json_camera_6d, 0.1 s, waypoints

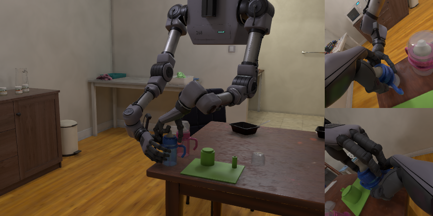R 28 169 1271, 91 38 -17, -26 19 -95, 53, tips 15 13 124, 24 80 125, 5 82 125, -14 80 121, -34 75 109. L 30 122 1262, 0 98 20, 92 8 -39, 66, tips 15 -6 124, 24 -87 126, 5 -87 125, -11 -40 65, -27 -38 59. Base. Camera 475, 0 -98 -19
{"right": {"position": [0.028, 0.169, 1.271], "rotation": [0.332, -0.903, -0.273, -0.257, 0.192, -0.947], "gripper": 0.053, "thumb": [0.015, 0.013, 0.124], "index": [0.024, 0.080, 0.125], "middle": [0.005, 0.082, 0.125], "ring": [-0.014, 0.080, 0.121], "little": [-0.034, 0.075, 0.109]}, "left": {"position": [0.030, 0.122, 1.262], "rotation": [0.394, -0.185, 0.900, 0.919, 0.076, -0.386], "gripper": 0.066, "thumb": [0.015, -0.006, 0.124], "index": [0.024, -0.087, 0.126], "middle": [0.005, -0.087, 0.125], "ring": [-0.011, -0.040, 0.065], "little": [-0.027, -0.038, 0.059]}, "base": [0.000, 0.000, 0.000]}

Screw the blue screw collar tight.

{"right": {"position": [0.027, 0.170, 1.270], "rotation": [0.339, -0.902, -0.266, -0.259, 0.182, -0.949], "gripper": 0.038, "thumb": [0.018, 0.043, 0.117], "index": [0.023, 0.064, 0.122], "middle": [0.005, 0.071, 0.123], "ring": [-0.014, 0.077, 0.122], "little": [-0.034, 0.076, 0.109]}, "left": {"position": [0.030, 0.122, 1.261], "rotation": [0.003, -0.196, 0.981, 1.000, 0.007, -0.002], "gripper": 0.065, "thumb": [0.015, -0.007, 0.124], "index": [0.025, -0.087, 0.126], "middle": [0.005, -0.087, 0.125], "ring": [-0.011, -0.040, 0.066], "little": [-0.027, -0.038, 0.059]}, "base": [0.000, 0.000, 0.001]}
